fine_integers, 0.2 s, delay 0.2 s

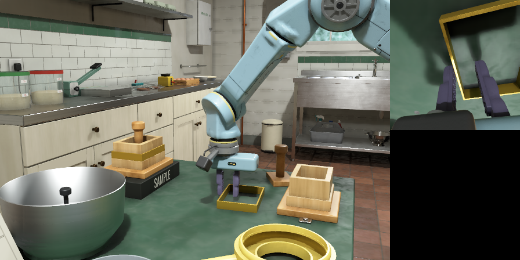R 612 25 23, 0 0 -100, -99 -10 0, 24. Camera 337 821 320, 39 -90 -18, -92 -40 0
61151,2485,2310,23284,-21057,-2,2402

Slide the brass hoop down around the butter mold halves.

61182,2481,2230,23276,-21054,8,2
